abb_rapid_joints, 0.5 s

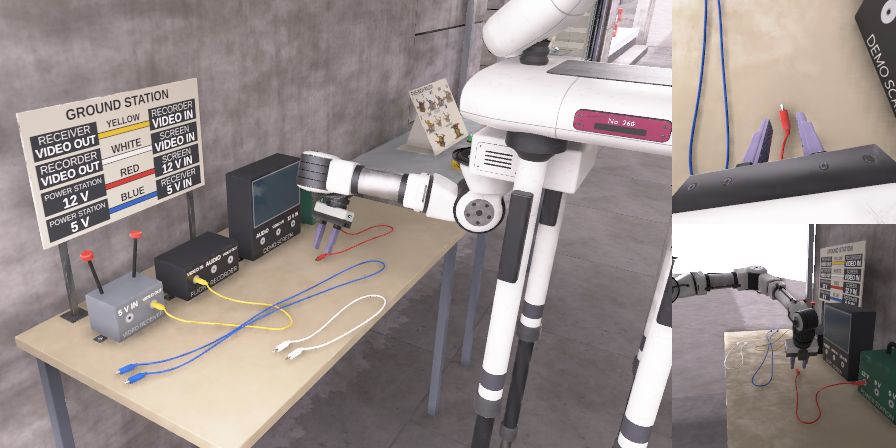R joints -21 96 109 99 -85 -98 -162, 710 -120 37, 4 48 -88, 100 -10 -1, 34. Torso joints 641. Base. Camera -101 1159 785, 47 -78 -41, -85 -52 2
MoveAbsJ [-20.8,96.4,108.6,99.0,-84.9,-97.9,-161.7], vmax, fine, tool0;
g_MoveTo 34.3;
Set_torso [640.7];
Set_base [0.0,0.0,0.0];

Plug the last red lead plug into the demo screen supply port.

MoveAbsJ [-20.8,94.1,110.3,98.1,-82.5,-96.6,-161.8], vmax, fine, tool0;
